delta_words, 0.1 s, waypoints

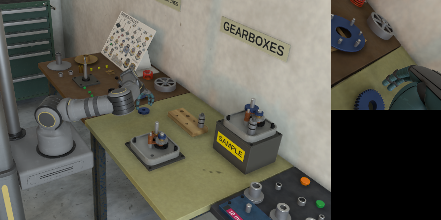R -46 909 1570, 0 100 0, 74 0 67, 65, tips 13 0 105, 20 78 106, 6 78 105. Base. Camera 947, 3 51 86, 100 -6 0

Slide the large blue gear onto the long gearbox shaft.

R down 15 near 1 tipaway 0 close 1t500500500i500500500m500500500 B500500500
